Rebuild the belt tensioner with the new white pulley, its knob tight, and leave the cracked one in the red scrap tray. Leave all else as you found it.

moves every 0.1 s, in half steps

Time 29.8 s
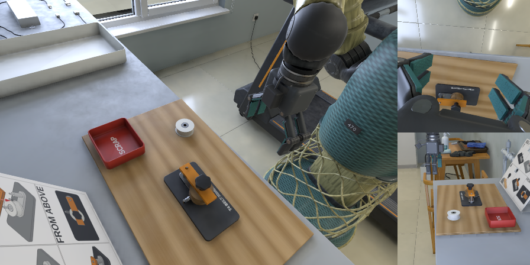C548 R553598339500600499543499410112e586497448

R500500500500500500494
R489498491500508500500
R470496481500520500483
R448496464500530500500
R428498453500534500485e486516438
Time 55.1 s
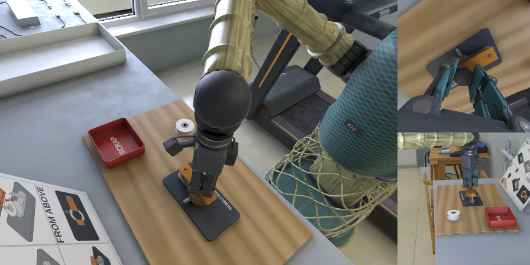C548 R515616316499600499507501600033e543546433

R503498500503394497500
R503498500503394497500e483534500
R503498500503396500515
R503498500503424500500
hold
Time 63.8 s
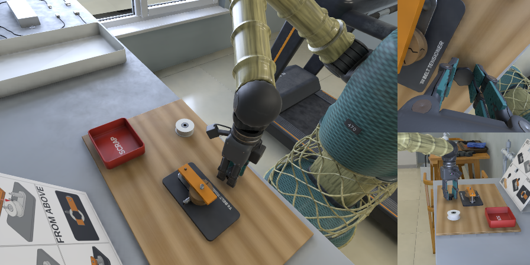C548 R536629331500600500559500581032e544540447

R500502500500500500520
hold
R500500500
hold
hold
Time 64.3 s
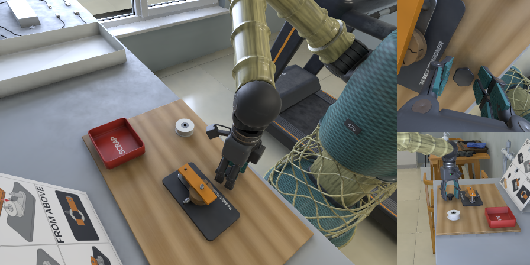C548 R536629332500600500559500581053e544540447

hold
R500478500
R500452500500502500500e507488507
R499428499500506500500e513480507
R487422493500512500500e517474500
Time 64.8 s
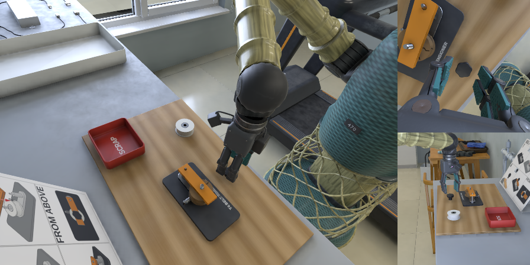C548 R535618331500600500561501579053e546537449

R458440480501516499500e510486482
R428468467501518499500e499504462
R410494460500520500500e493518450
R413502460500520500500e493522448
R435508469500518500500e493520456
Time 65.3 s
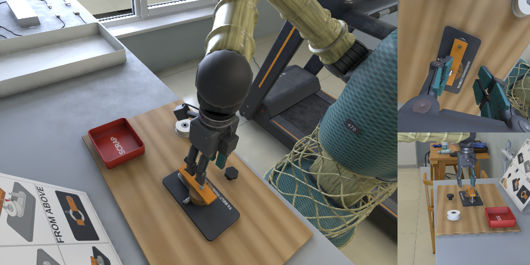C548 R517612324501600500573499568053e546538439

R458516480500516503500e494514472
R480514491
hold
hold
R500500500
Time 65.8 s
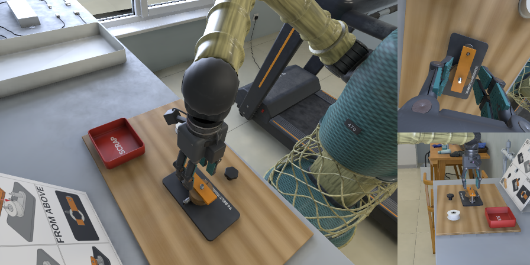C548 R512614321500600500578500563053e545540435

R500504500500500500495
R500514500
R500524500500500500493
R500528500
R500526500
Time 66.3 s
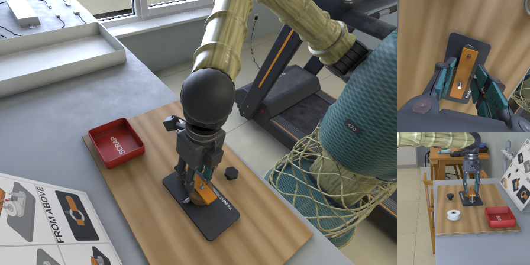C548 R511619321500600500578500563041e544541435

R500514500
hold
hold
R501500499500500500460
hold
hold
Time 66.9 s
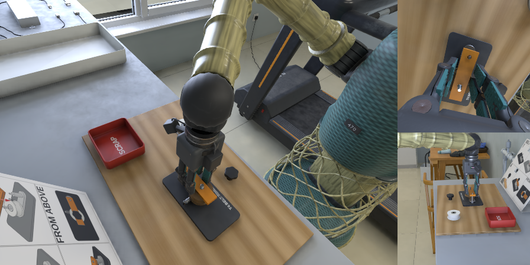C548 R511621321500600500578500563036e544542435

hold
hold
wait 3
R500480500
R499460499
R493446493e507490496
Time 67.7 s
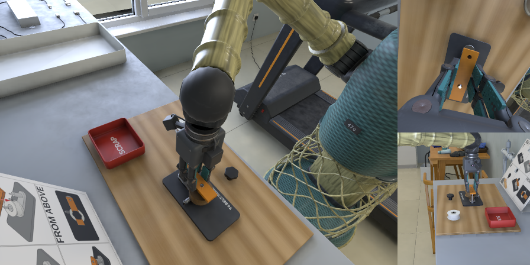C548 R511618321500600500578500563027e545540435

R483448483
R459470467
R442494450
R437524445
R441548449e489554432
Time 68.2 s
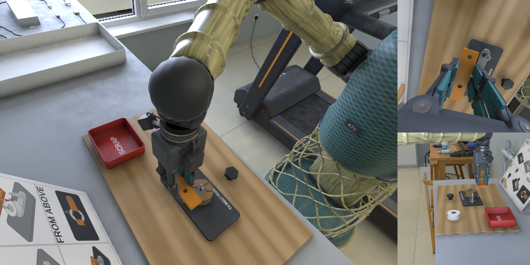C548 R500611311501600501578499563027e546545422

R455568463e485556453
R469578474e486548469
R483568486e489536486
R493552493
R499536499
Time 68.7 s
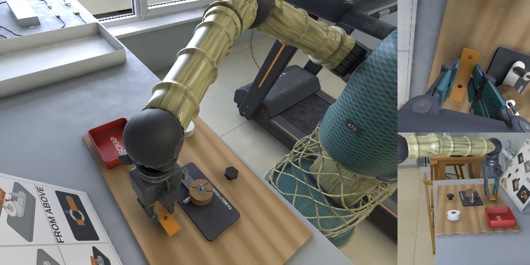C548 R492628305500600500578500563027e542556414

R503524500
hold
R500502500
hold
hold
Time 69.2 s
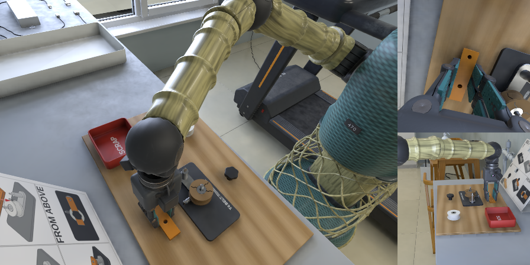C548 R492632305500600500578500563027e542557414

R500500500500500500516
hold
hold
hold
hold
hold
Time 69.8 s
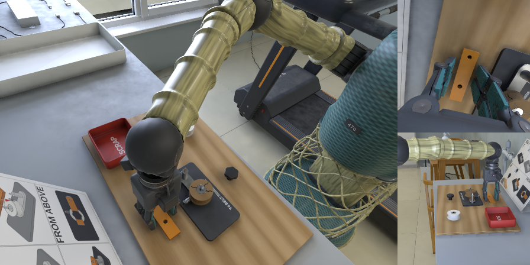C548 R492632305500600500578500563043e542558414

R501478501500498500504
R503454500500498500515
R507426501
R517416506500500500507e514464511
R545430520e511456537
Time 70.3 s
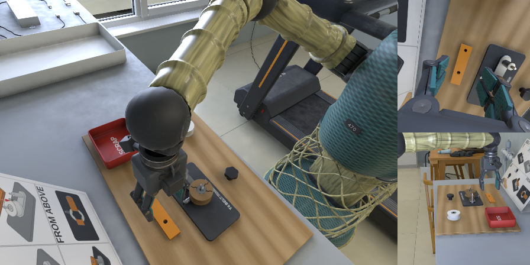C548 R493618306500600500577500563066e544551415

R572458533500500500505e510450558
R585480540e508452565
R585496537500500500503e507460558
R565510529e503478542
R541516519
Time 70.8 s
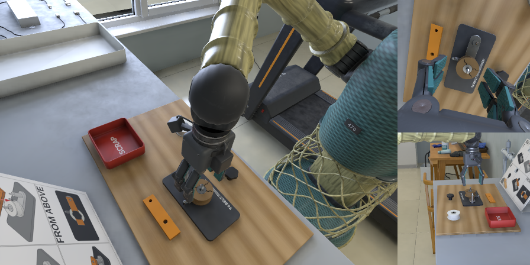C548 R514613315499600499577501563074e546540430

R518514507
R506506503
hold
R500500500
R500502500501500499497
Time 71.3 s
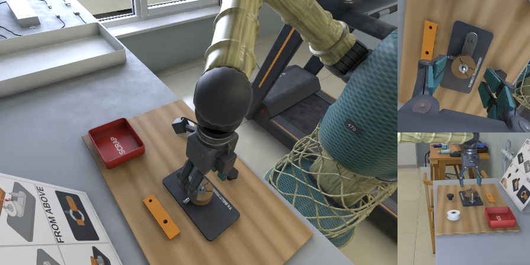C548 R516614316500600500577501563074e546540431

R500512500
R500526500500500500497
R500536500
R500538500
R500534500
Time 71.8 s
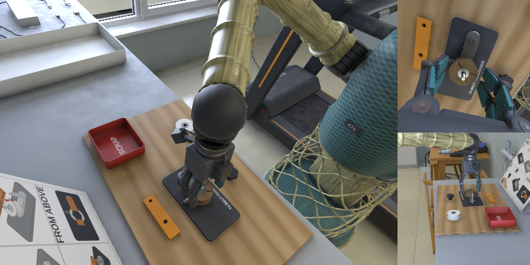C548 R516622316500600500577500563069e545542431

R500526500
R500514500
hold
hold
R501500499500500500460
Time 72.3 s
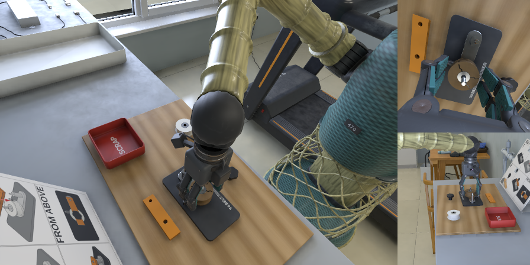C548 R516625316500600500577500563069e545543430

R501500499500500500460
R500500500500500500460
R500500500500500500490
R500500500500500500490
R500500500500500500490
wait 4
R500478500e500498506
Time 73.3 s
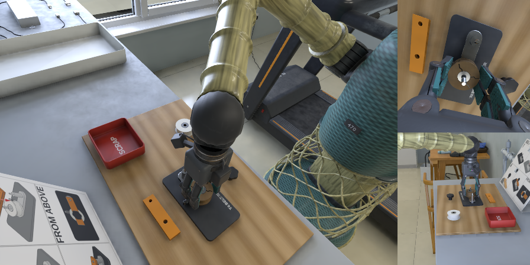C548 R516625316500600500577500563053e545543430

R500452500e506488506
R503432500e513478504
R499428501e514476503
R479442513
R457464528500502500500
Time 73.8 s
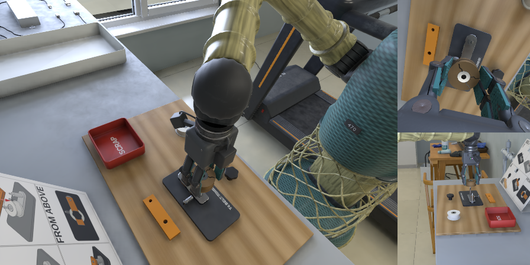C548 R514610317500600500577500563053e547538432

R435486542
R416498552500502500500e483520531
R408504558500504500500e479526532
R406508559e480524528
R409508559500502500500e483524525
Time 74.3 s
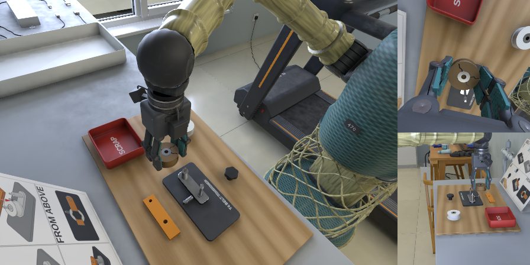C548 R492609331501600500579500561053e543543440

R412512556501502501500e484526518
R409518556501502501500e484528515
R411520558e483530514
R413522555500502500500e484532510
R421522551500504503500e486530506
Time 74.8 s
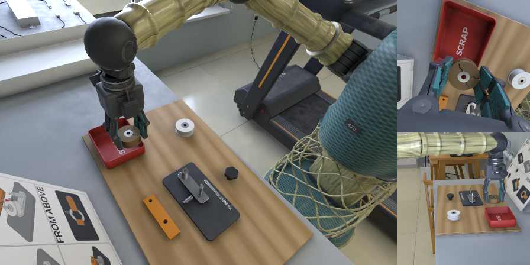C548 R467614347501600500580499560053e538552444

R442524535
R467524521
R486514508
R497504503500502500500
hold
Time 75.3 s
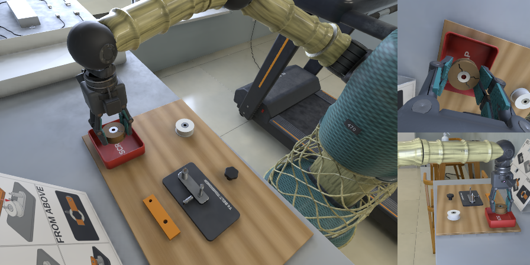C548 R458619353500600500581500559053e536556445

hold
hold
hold
R503498497
hold
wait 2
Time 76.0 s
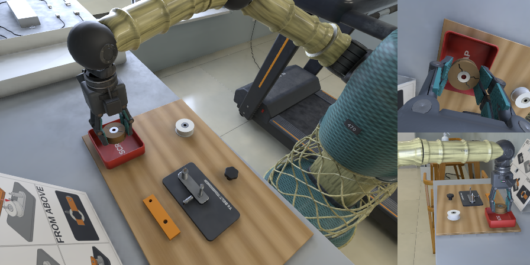C548 R459619352500600500581500558053e536556445

R501514501
R501530501500498500500
R500538500
R500534500
R501526501
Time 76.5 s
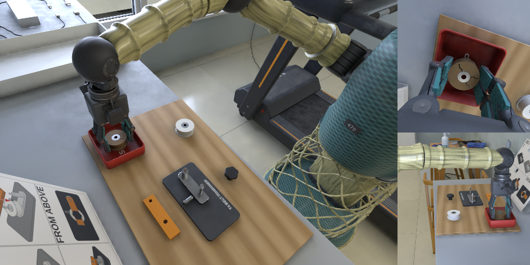C548 R459627353500600500581500559053e535558445

R500518500
hold
R501502499
hold
hold
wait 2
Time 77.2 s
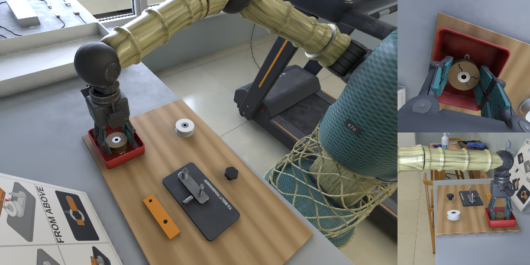C548 R459629353500600500581500559053e535559445

R500500500500500500510
hold
hold
hold
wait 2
R501478499e501496501
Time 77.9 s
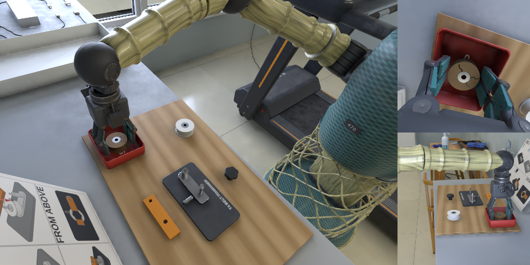C548 R458629353500600500581500559063e535559445

R503456500500500500503e504488501
R507440501e508478503
R518442507
R545462517501498501500
R575486530500496500506
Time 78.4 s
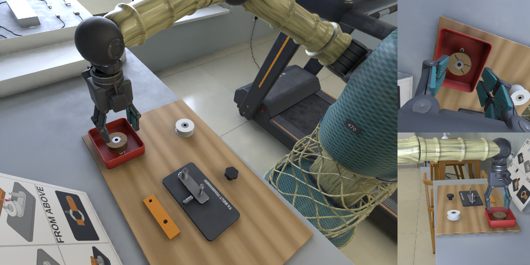C548 R463617355500600500580500560066e537552450

R592494539e517468585
R597498541501498499503e517474585
R599506540501498499500e518478581
R597512539500498497503e518482575
R595520539500496497500e517490568
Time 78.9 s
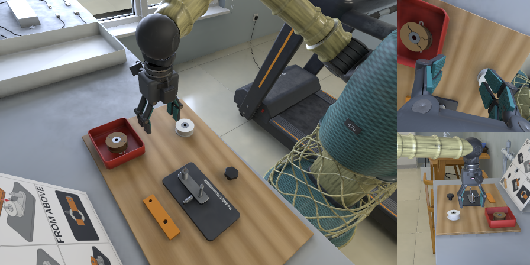C548 R489618365499600500579501561079e542545472

R585524534e515494558
R566524527501498499500e511498542
R545518517
R523510509500498497500
hold
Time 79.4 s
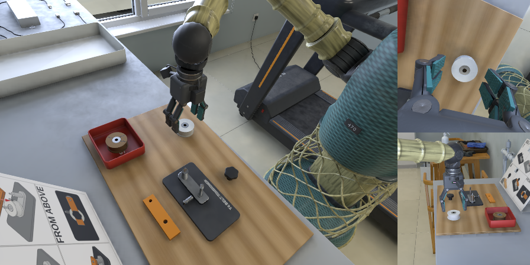C548 R504623371499600500577500563079e545544483

R503500500
hold
R501502499500500500494
R500514500
R500528500500500500492
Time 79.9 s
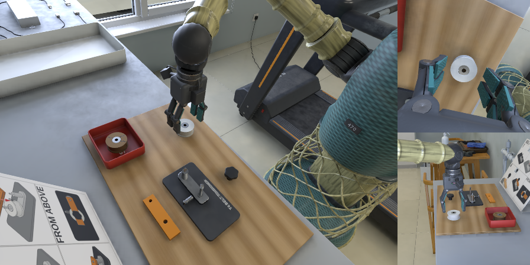C548 R505624371500600500577500563073e545544483

R500532500
R500528500
R501516501
hold
hold
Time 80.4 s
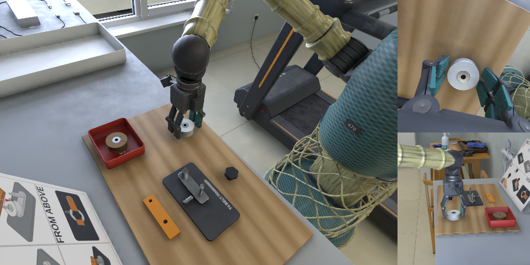C548 R505630372500600500577500563067e544546482

R500500497500500500460
R500500497500500500460
R501500499500500500460
R501498501500500500460
R500498500500500500490
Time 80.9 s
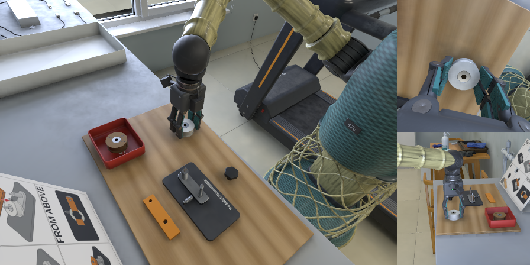C548 R505630372500600500577500563054e544546482

R500498500500500500490
R501500499500500500490
hold
hold
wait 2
R500478500e501498501
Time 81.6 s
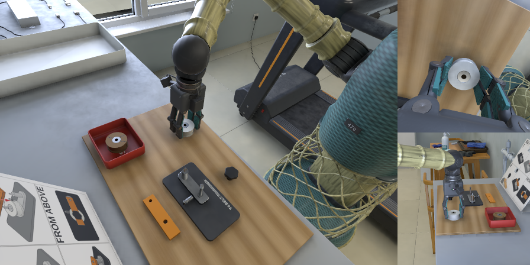C548 R505630371500600500577500563053e544546482

R500456500e506490503
R501432496e513478499
R506418486e516470490
R512426458e510470462
R516448428e502472434
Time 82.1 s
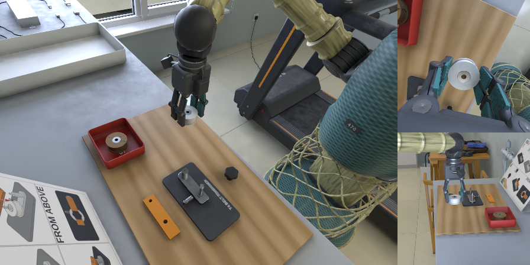C548 R506613368500600499577500563053e547540480

R517472407e496480417
R520488401e495488409
R522498403e495494409
R520500401e498496409
R520500401e499498408
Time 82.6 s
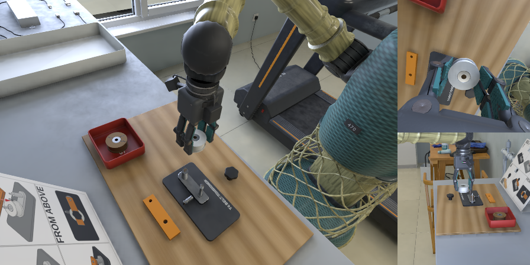C548 R511609341501600500577499563053e546537455

R520500401e502502408
R519498405e505504411
R519500414e507504419
R514508438e503508441
R509514460e500510463
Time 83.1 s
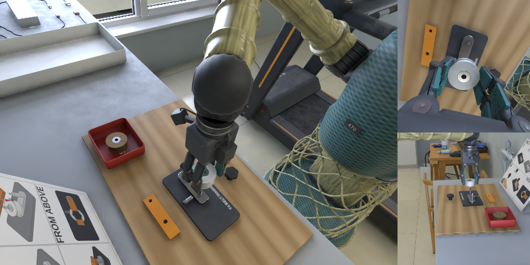C548 R516611317500600500577499563053e547538433

R503512483e499508484
R501506496e499504496
R501502501e499500501
hold
hold
hold
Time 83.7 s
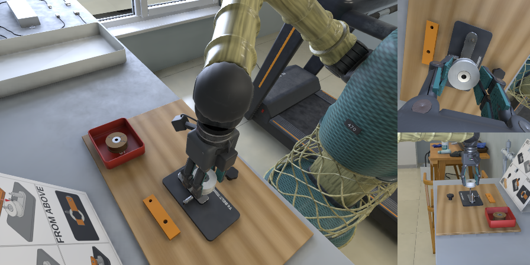C548 R516612316500600500577500563053e547539431

hold
hold
R499500501
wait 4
R501502499
R501504499
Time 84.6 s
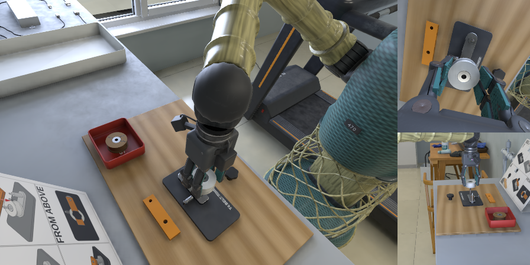C548 R516613316500600500577500563053e547539431

R501508499
R500510500
R500510500
R500510500
R501510501
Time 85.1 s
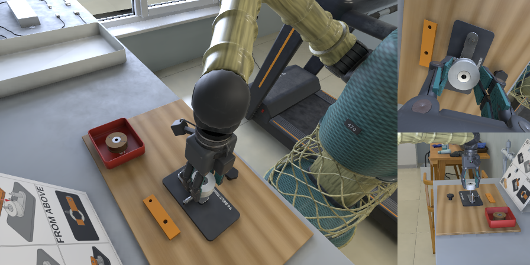C548 R516615316500600500577500563053e546540431

R501510501
R501510499
R501510499
R500510500
R500510500
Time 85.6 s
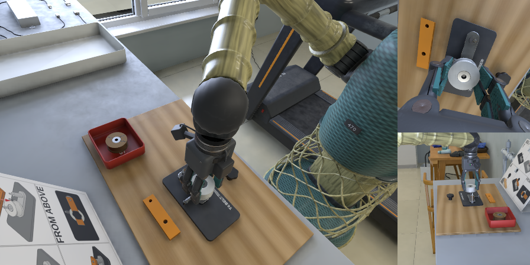C548 R516619316500600500577500563053e546541431

R500510500
R500510500e494508500
R500510500e494508500
R500510500e496506499
R500510500e499504499
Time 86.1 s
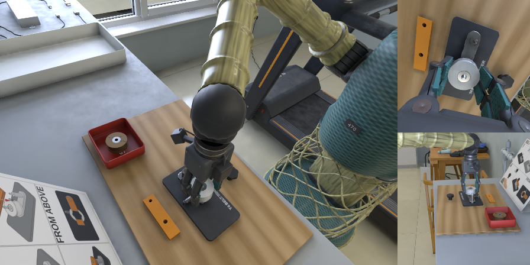C548 R516622316500600500577500563053e545542431

R500510500e499504499
R501510501e499504499
R500510500e497504497
R500510500e496506499
R500510500
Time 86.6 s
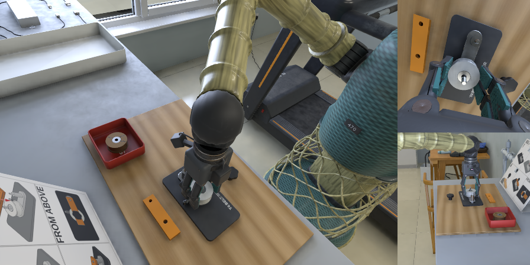C548 R516625316500600500577500563053e544544430

R501508501
hold
hold
R500500500
hold
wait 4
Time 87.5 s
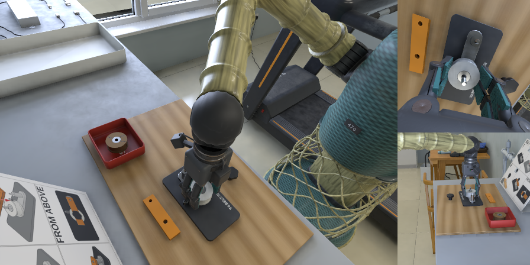C548 R516625316500600500577500563053e544544431

R500500500501500501514
hold
hold
hold
hold
hold
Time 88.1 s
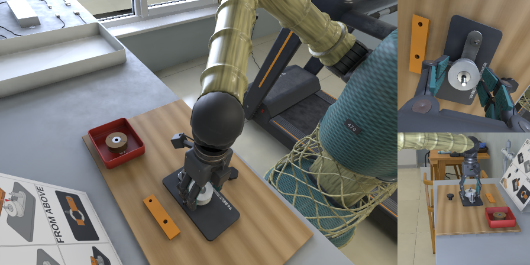C548 R516625316500600500577500563068e544543430

R503482500
R501462499
R497442497500502500500
R489438494500502500496
R465456484e501504482
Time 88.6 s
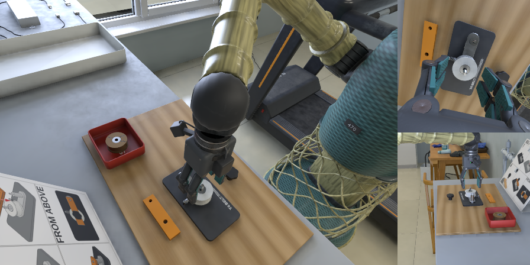C548 R515616315500600500578500563068e547539430

R442482473500500500492
R424508466
R422522464500500500496
R436542470
R451560479e486550463
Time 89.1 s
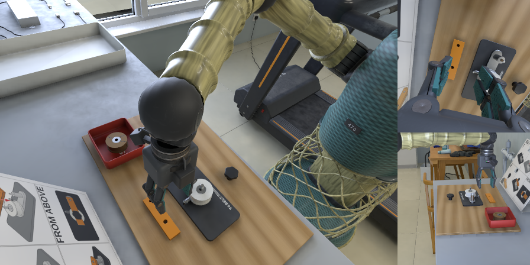C548 R497616307501600500578499563055e545548417

R469554486e487540479
R483540491e492526489
R494520497
hold
hold
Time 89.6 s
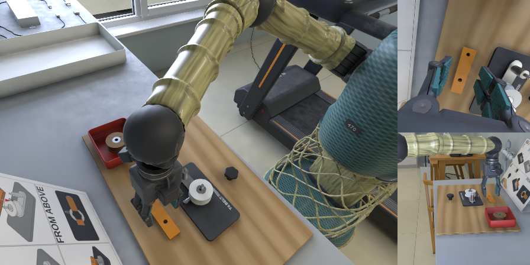C548 R492625305500600500578500563055e543555414

hold
R500512500500500500492
R500524500500500500486
R500528500
R501524499
